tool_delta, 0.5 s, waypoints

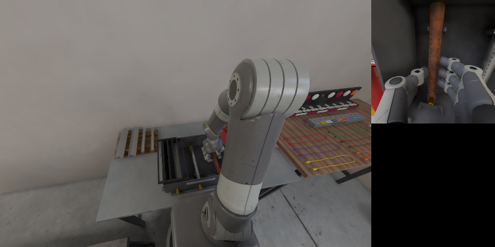R 182 726 419, 18 98 3, -97 18 -17, 18, tips 0 -21 175, 30 21 178, 0 20 178, -30 20 178. Base. Camera 788, 0 72 70, 100 0 0

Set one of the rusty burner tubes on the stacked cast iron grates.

R500496398499500499485t500525488i500486495m500485494r500484494 B500500500
